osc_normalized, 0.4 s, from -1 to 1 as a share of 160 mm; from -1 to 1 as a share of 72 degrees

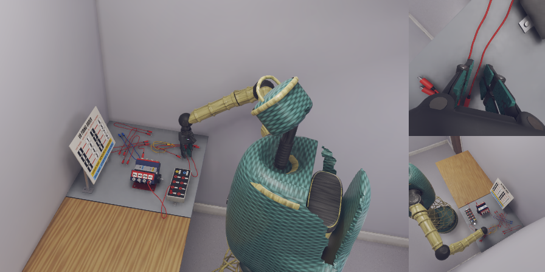R 600 -581 22, -11 13 -99, 72 69 1, 25. Base. Camera 56 934 1534, 21 -73 -65, -94 -34 8

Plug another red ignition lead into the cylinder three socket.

[0.048, -0.126, 0.022, -0.002, -0.002, -0.001, 0.55, 0.000, 0.000, 0.000]
